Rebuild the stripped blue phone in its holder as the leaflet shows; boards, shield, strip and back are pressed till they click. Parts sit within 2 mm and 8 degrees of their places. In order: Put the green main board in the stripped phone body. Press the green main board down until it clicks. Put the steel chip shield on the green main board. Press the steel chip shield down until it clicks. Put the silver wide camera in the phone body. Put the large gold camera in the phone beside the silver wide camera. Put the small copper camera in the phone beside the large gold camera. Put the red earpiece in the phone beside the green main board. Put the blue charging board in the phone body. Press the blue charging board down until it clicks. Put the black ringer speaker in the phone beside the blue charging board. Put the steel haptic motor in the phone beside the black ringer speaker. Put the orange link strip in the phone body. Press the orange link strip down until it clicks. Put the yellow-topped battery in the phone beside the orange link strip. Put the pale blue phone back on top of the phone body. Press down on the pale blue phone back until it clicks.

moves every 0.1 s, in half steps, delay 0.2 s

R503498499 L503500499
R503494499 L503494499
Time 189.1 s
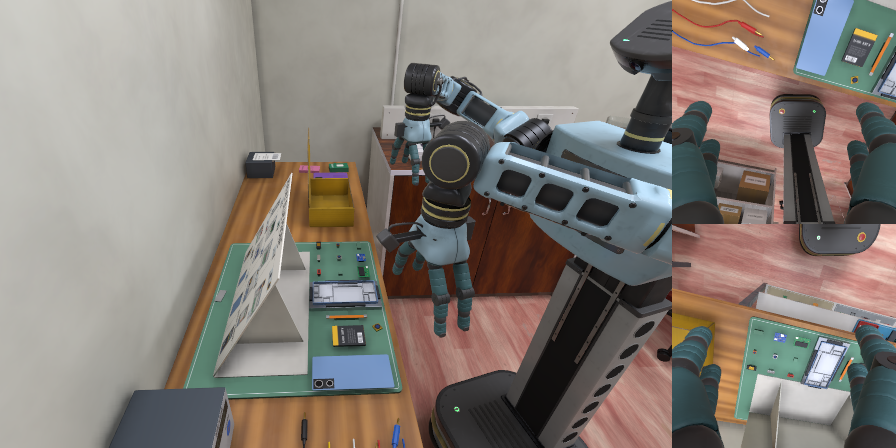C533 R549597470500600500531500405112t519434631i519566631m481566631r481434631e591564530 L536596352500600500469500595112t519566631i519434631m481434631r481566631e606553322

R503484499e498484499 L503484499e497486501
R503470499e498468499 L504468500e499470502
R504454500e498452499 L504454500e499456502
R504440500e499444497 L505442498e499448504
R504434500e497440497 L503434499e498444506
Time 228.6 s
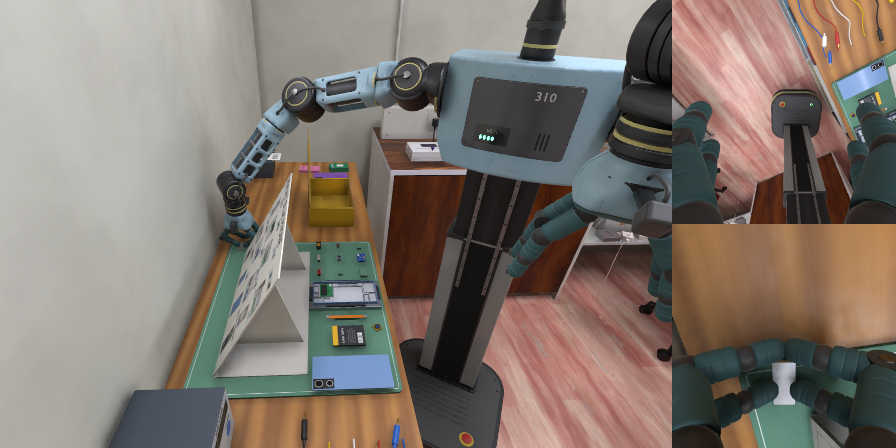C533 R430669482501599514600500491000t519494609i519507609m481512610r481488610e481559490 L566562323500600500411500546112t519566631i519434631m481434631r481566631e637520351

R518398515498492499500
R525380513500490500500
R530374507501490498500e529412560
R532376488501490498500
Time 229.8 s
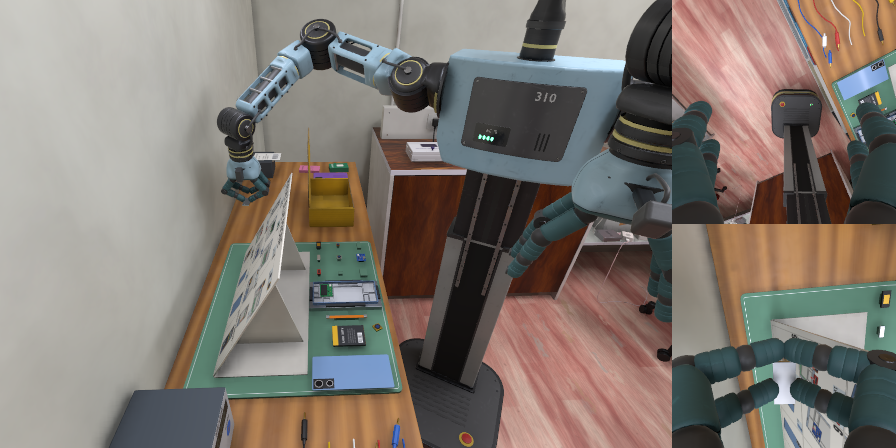C533 R442620468499599514600501498000t519494609i519507609m481512610r481488610e491529508 L566562323500600500411500546112t519566631i519434631m481434631r481566631e637520351

R573424429501504498500e501502503
R580428427e496508499
R588434428e491512495
R593446428499502497500
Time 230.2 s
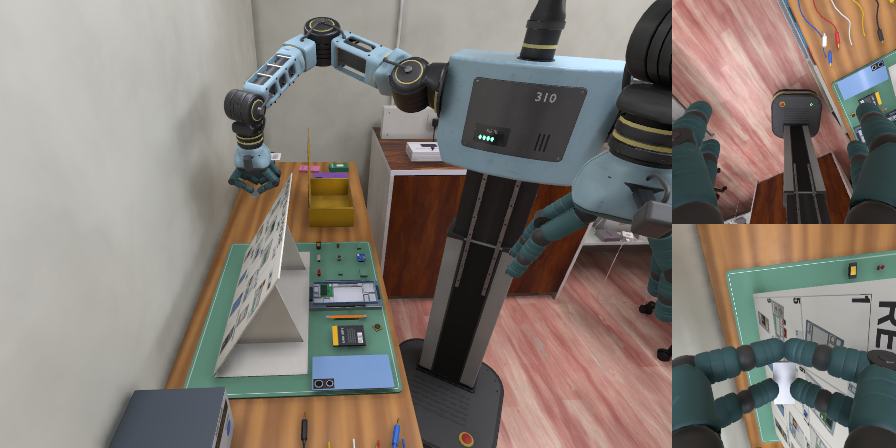C533 R453606455500599514600501495000t519494609i519507609m481512610r481488610e492527509 L566562323500600500411500546112t519566631i519434631m481434631r481566631e637520351

R597456427
R600474424
R605488424501500498500
R604506425
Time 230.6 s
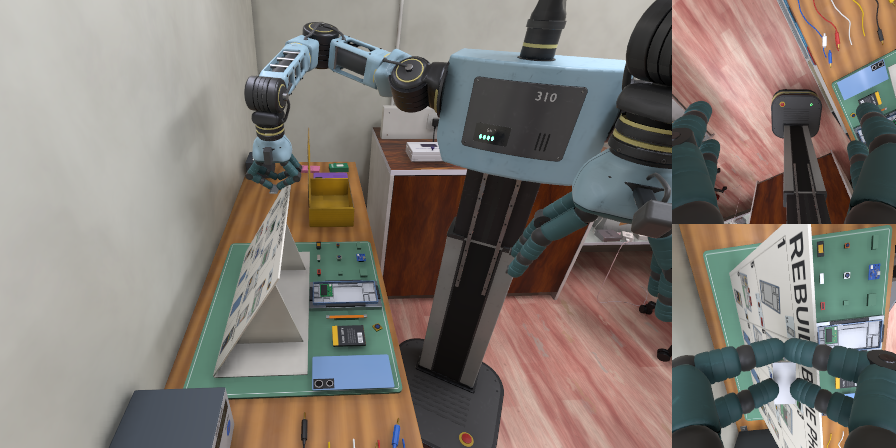C533 R468597442500599514600500494000t519494609i519507609m481512610r481488610e490529508 L566562323500600500411500546112t519566631i519434631m481434631r481566631e637520351

R602522427500498500500
R596540431
R592554436498496499500
R577576452499496497500
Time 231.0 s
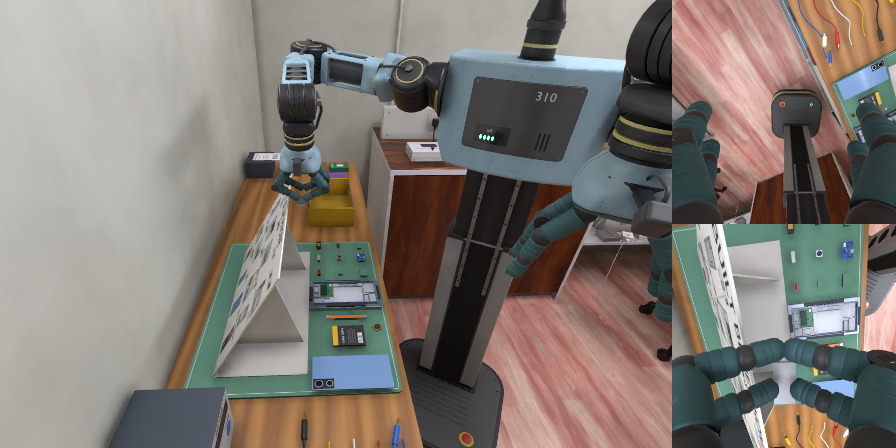C533 R484599429500599514600501495000t519494609i519507609m481512610r481488610e483538499 L566562323500600500411500546112t519566631i519434631m481434631r481566631e637520351

R562594470499494497500
R539608493498494499500
R519616511498494499500
R506618525498492499500
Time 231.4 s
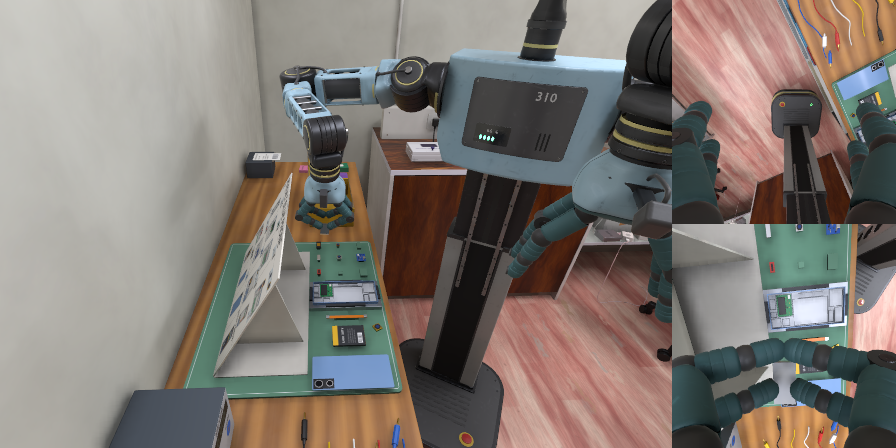C533 R496613420500599515600500497000t519494609i519507609m481512610r481488610e479552487 L566562323500600500411500546112t519566631i519434631m481434631r481566631e637519351

R498620533498492499500
R496620535499492502500
R493620536499494502500
R489620534499494502500
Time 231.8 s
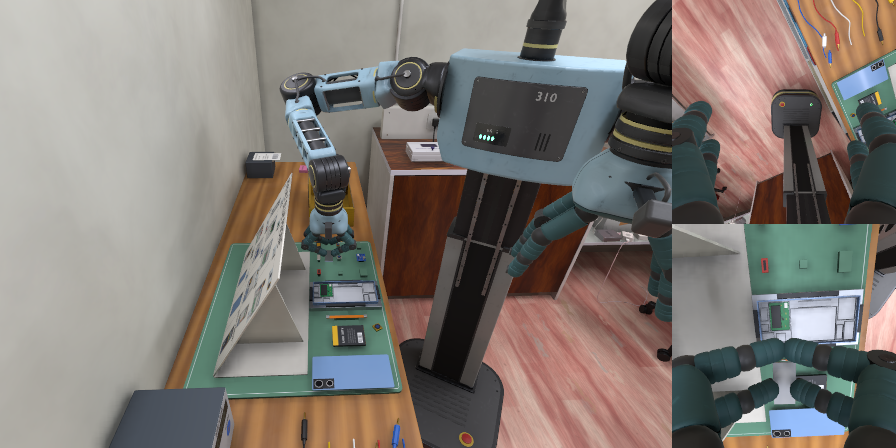C533 R497633424501599514600499502000t519494609i519507609m481512610r481488610e479557487 L566562323500600500411500546112t519566631i519434631m481434631r481566631e637519351

R486614533
R486600527
R491580520497498501500
R495548513
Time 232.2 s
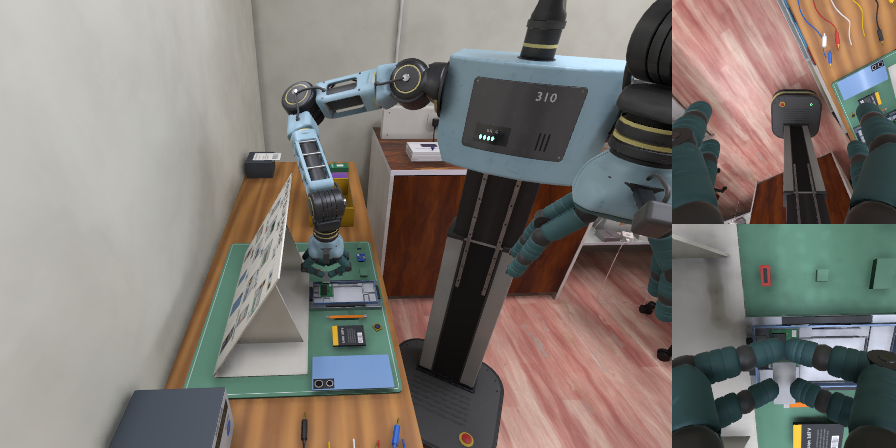C533 R496652429500599515600500504000t519494609i519507609m481512610r481488610e481562487 L566562323500600500411500546112t519566631i519434631m481434631r481566631e637519351

R500522504
R501504503
hold
hold
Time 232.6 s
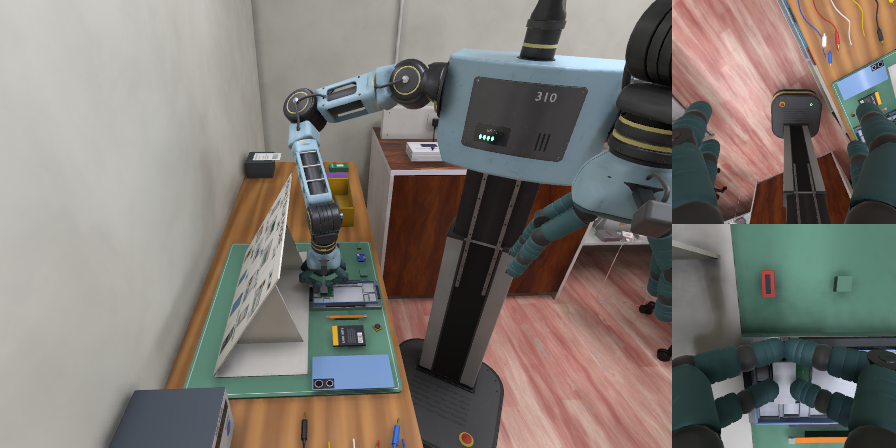C533 R494662431499599514600500505000t519494609i519507609m481512610r481488610e482566487 L566562323500600500411500546112t519566631i519434631m481434631r481566631e637519351

R503500499
R503504497
R503508497
R503508499
R502508501
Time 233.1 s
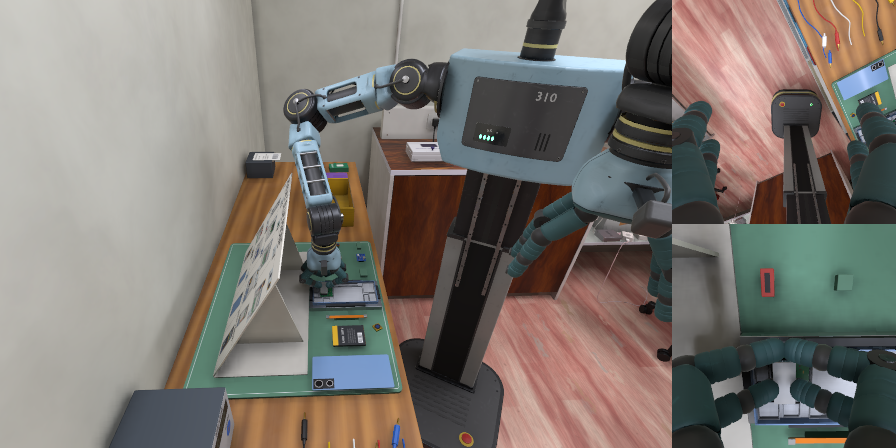C533 R494663431499599513600500505000t519494609i519507609m481512610r481488610e482566487 L566562323500600500411500546112t519566631i519434631m481434631r481566631e637519351

R502506501
R502504501
hold
hold
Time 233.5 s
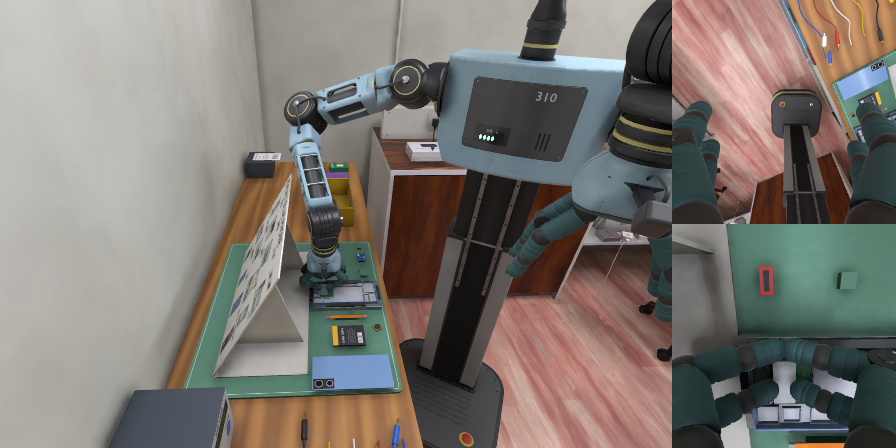C533 R494664431499599514600500505000t519494609i519507609m481512610r481488610e482568486 L566562323500600500411500546112t519566631i519434631m481434631r481566631e637519351

hold
Rt500500499i500499499m500496497r500504497
R502502501502500501500t500497500i500503500m500499498r500501498
Rt500493500i500507500m500502499r500498499
Rt500492501i500508501m500503500r500497500
Rm500503500r500496500
Rt500497500i500503500m500503500
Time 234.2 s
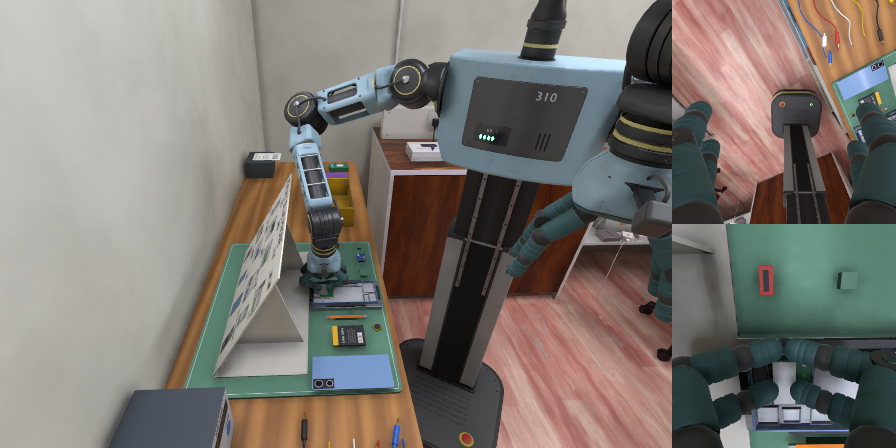C533 R494665431499599514600500505003t519491609i519509609m481512609r481488609e482568486 L566562323500600500411500546112t519566631i519434631m481434631r481566631e637520351

Rm500502500r500499500
hold
R504496501m500499500
R502494501m500499500
R502490501
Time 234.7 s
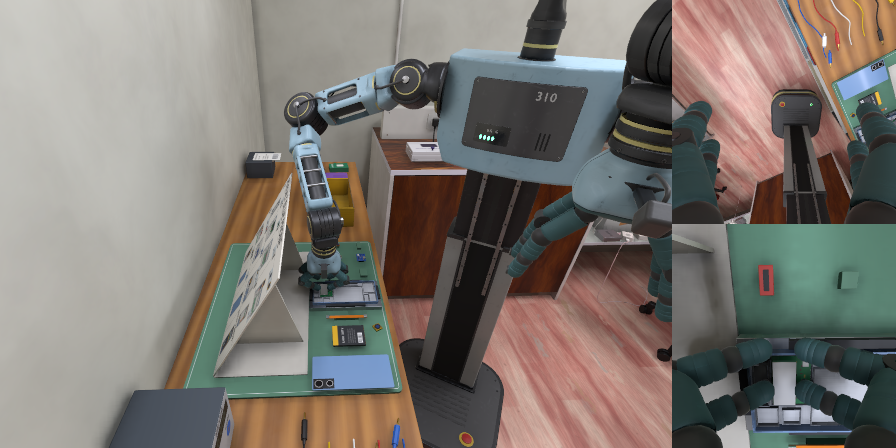C533 R494665431499599514600500505014t519485609i519515609m481516609r481485609e482568486 L566562323500600500411500546112t519566631i519434631m481434631r481566631e637519351

R502486501
R503474503
R503458503
R504454501
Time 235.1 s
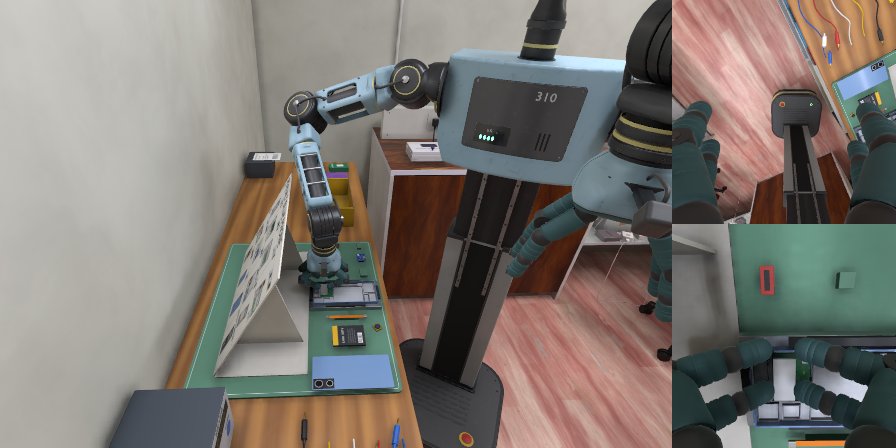C533 R494663431499599514600500505014t519485609i519515609m481515609r481485609e482567486 L566562323500600500411500546112t519566631i519434631m481434631r481566631e637519351

R502468501
hold
hold
hold
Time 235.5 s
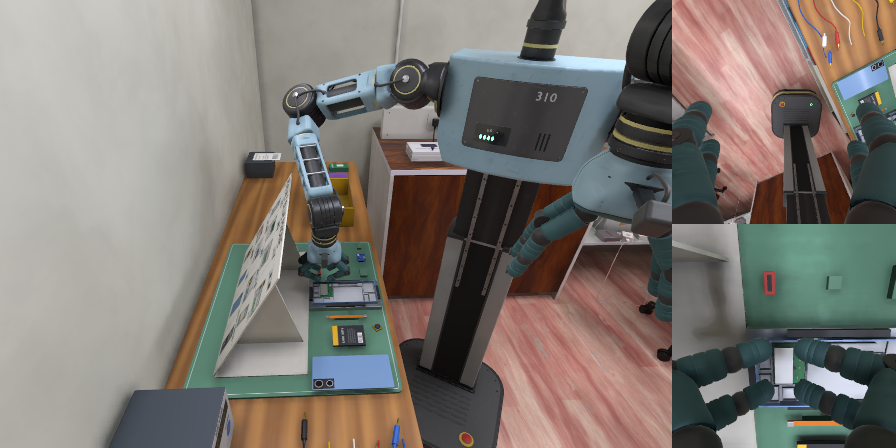C533 R494657431499599514600500505014t519485609i519515609m481515609r481485609e481564488 L566562323500600500411500546112t519566631i519434631m481434631r481566631e637519351

Ri500500501m500500501
Rt500507506i500501508m500501508r500499508
Rt500520513i500499520m500498520r500502520
Rt500533513i500496527m500496527r500504527
Rt500540503i500495522m500495522r500506522
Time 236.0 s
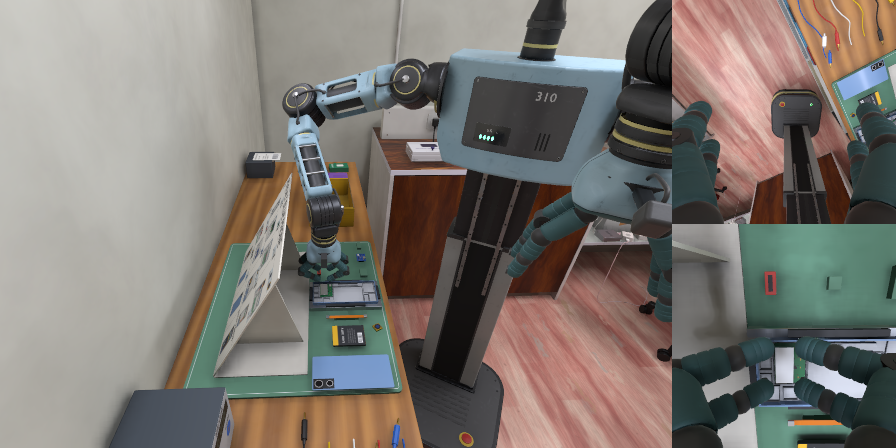C533 R494657431499599514600500505011t519488613i519516614m481516613r481484613e481563488 L566562323500600500411500546112t519566631i519434631m481434631r481566631e637519351

Rt500534494m500495512r500505512
hold
Rt500515491i500488499m500497500r500503500
Rt498505496i500484498m500495497r500502498
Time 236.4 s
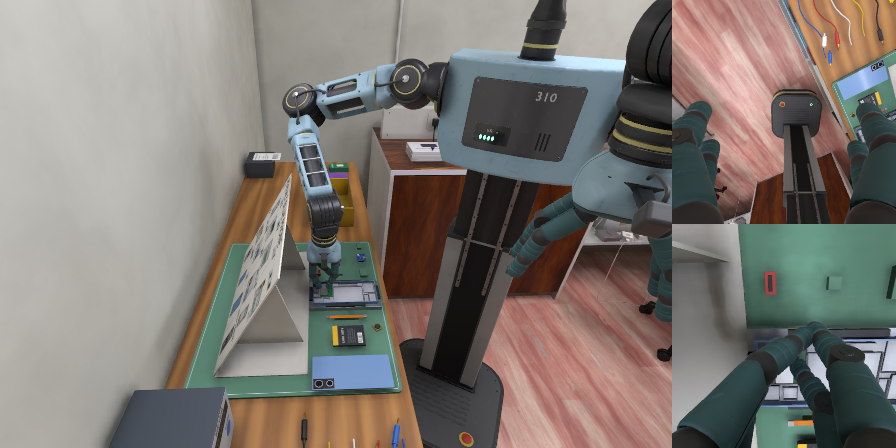C533 R494657431499599514600500505000t519519629i519528641m481512640r481488639e481563488 L566562323500600500411500546112t519566631i519434631m481434631r481566631e637519351

Rt494499498i500482490m500497490r500503490
Rt486487501i500481476m500501477r500499477
Rt485484501i500486468m500505470r500496470
Rt490485501i500492473m500505475r500495475
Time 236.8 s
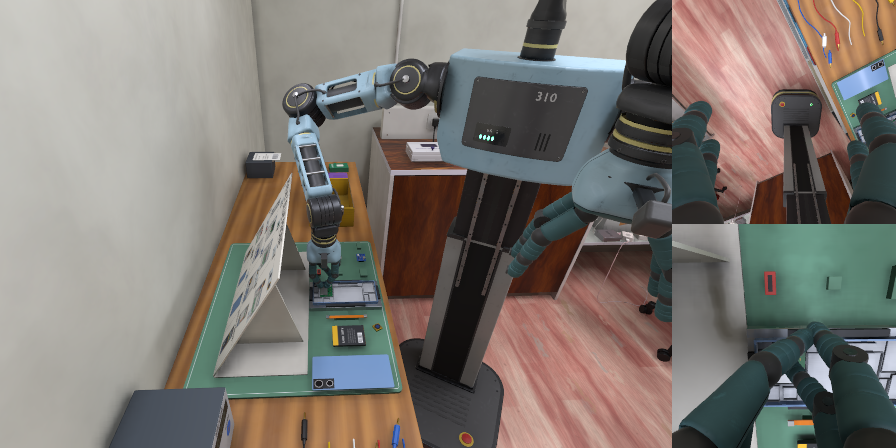C533 R494657431499599514600500505000t515516630i519525638m481507635r481492635e481563488 L566562323500600500411500546112t519566631i519434631m481434631r481566631e637519351

Rt496492501i500499483
Rt498497500i500502495m500501494r500499494
Rt499500500i500501497m500502497r500499497
R503498497t499501500i500499497
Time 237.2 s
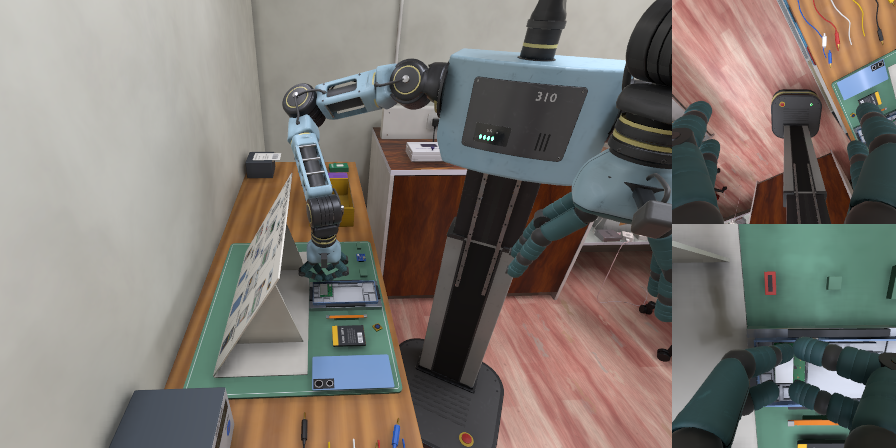C533 R494657431499599514600500505000t502500631i519514609m481511607r481488607e481563488 L566562323500600500411500546112t519566631i519434631m481434631r481566631e637519351

R505500481m500501499
R505502463
R504508465t499500501i500499499
R503510480e501516481
R502512494
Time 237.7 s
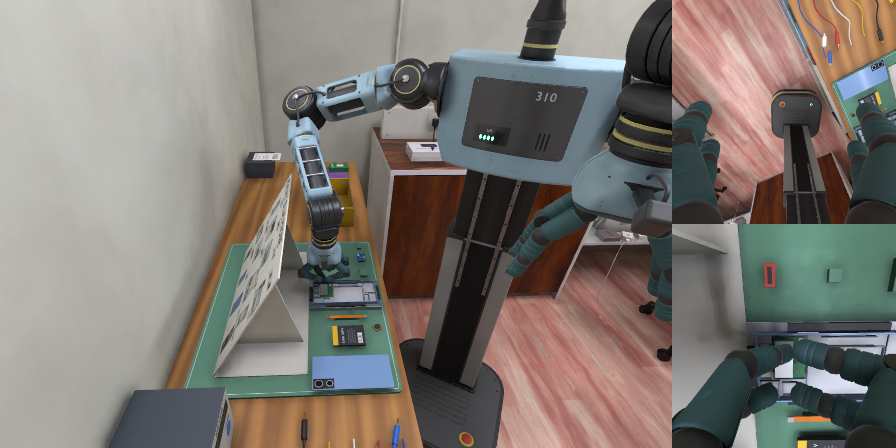C533 R494657428499599514600500505000t502501631i519514606m481513605r481488605e481566486 L566562323500600500411500546112t519566631i519434631m481434631r481566631e637519351

R504512501
R504512501
R504516501t500499500
R504522501
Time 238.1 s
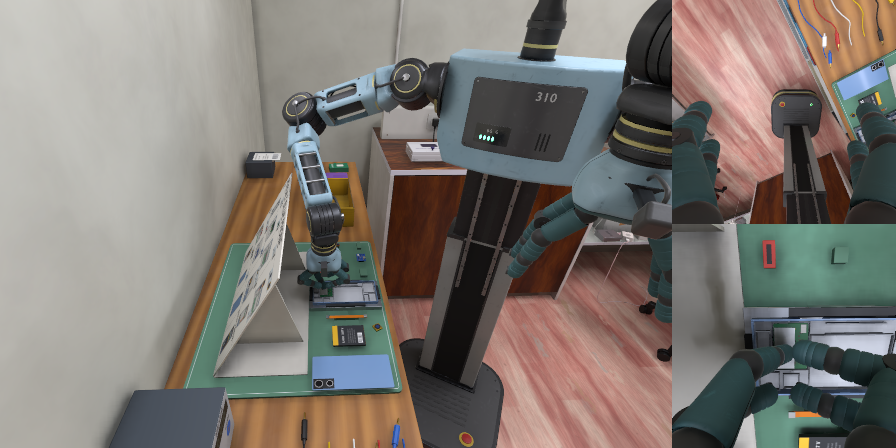C533 R494659425499599514600500505000t501501632i519513606m481513605r481488605e481568484 L566562323500600500411500546112t519566631i519434631m481434631r481566631e637519351

R504526501
R506526502
Rt500497501
hold
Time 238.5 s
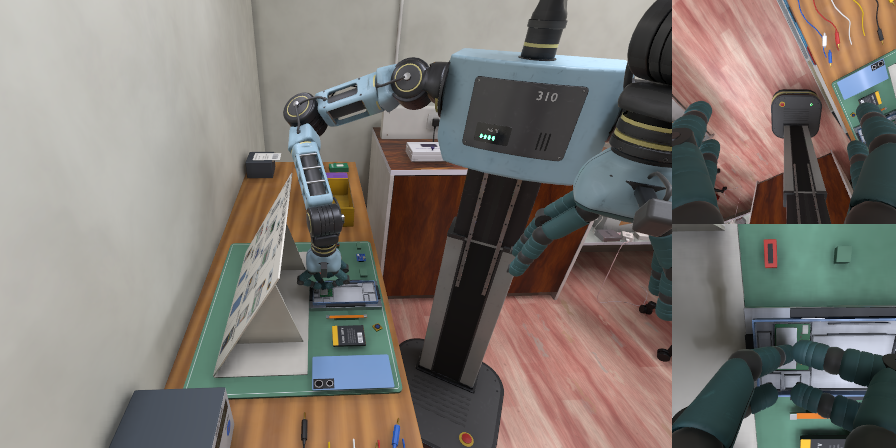C533 R494659425498599514600501505000t501502631i519513606m481513605r481488605e482568483 L567562324500600500411500546112t519566631i519434631m481434631r481566631e637519351

hold
R508510503t499495502
R508496503t499495503
R507486505t499495503
R503480503
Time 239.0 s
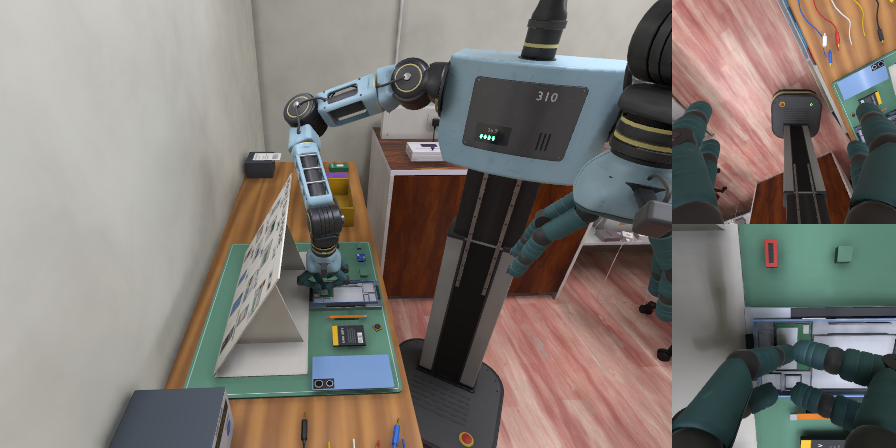C533 R494659425498599515600501505000t502502631i519513606m481513605r481488605e482569483 L567562323500600500411500546112t519566631i519434631m481434631r481566631e637520351

R503482503
Rt500502499
hold
hold
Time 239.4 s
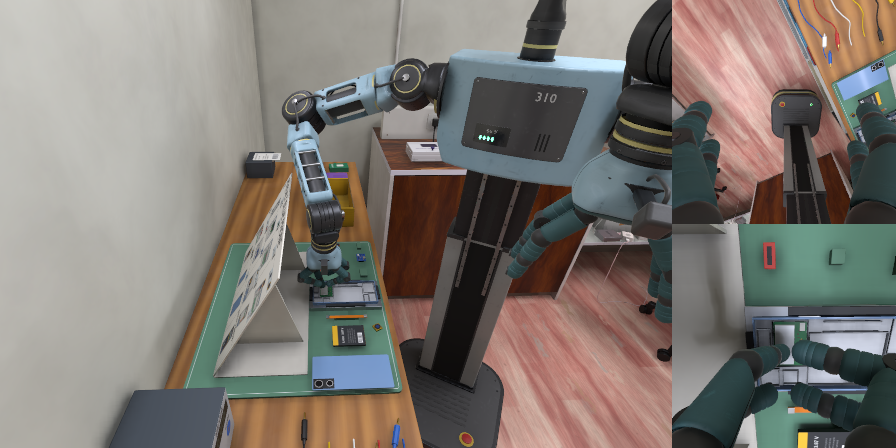C533 R495657425499599514600500505000t501498634i519513606m481513605r481488605e481567484 L566562323500600500411500546112t519566631i519434631m481434631r481566631e637520351

hold
R512478502
R525454507
R538428512
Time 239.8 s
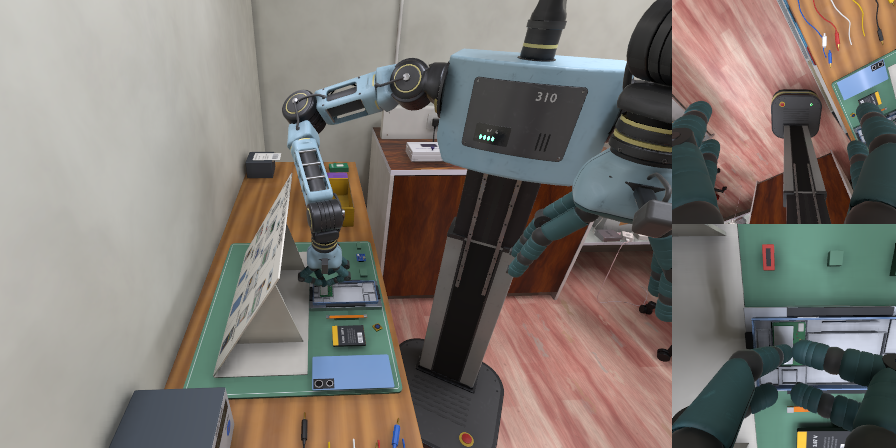C533 R495657426499599514600500505000t501500633i519513606m481513605r481488605e481567484 L566562323500600500411500546112t519566631i519434631m481434631r481566631e637520351

R548414515
R551406517
R551410517
R546434515
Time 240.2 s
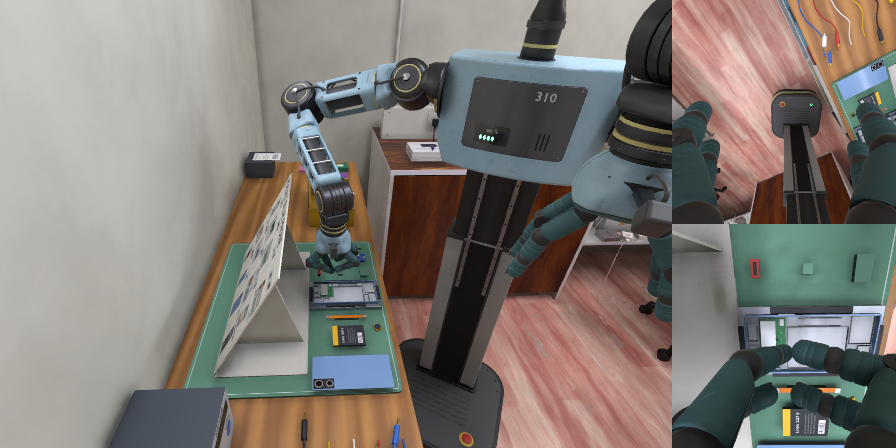C533 R501645427499599514600500505000t501500633i519513606m481513605r481488605e480562487 L566562323500600500411500546112t519566631i519434631m481434631r481566631e637519351

R540464513
R527486508
R515496506
hold
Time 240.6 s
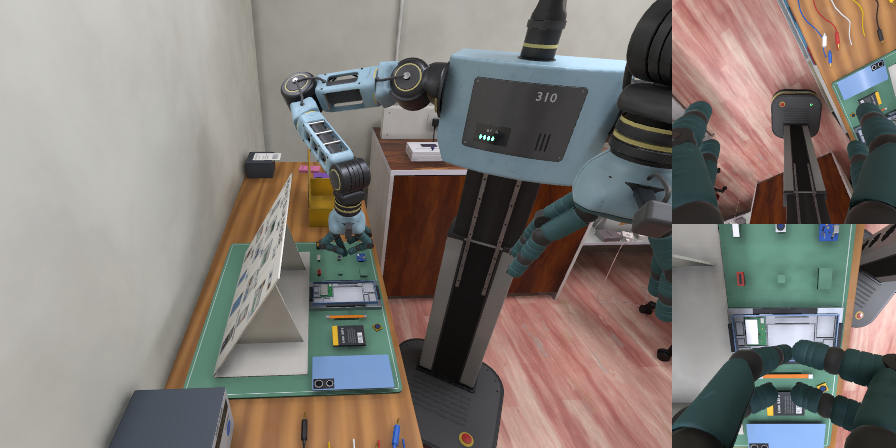C533 R508635429499599514600501505000t501500633i519513606m481513605r481488605e480557489 L566562323500600500411500546112t519566631i519434631m481434631r481566631e637520351

hold
hold
R502498501 B500500499
B498500491
B494501475
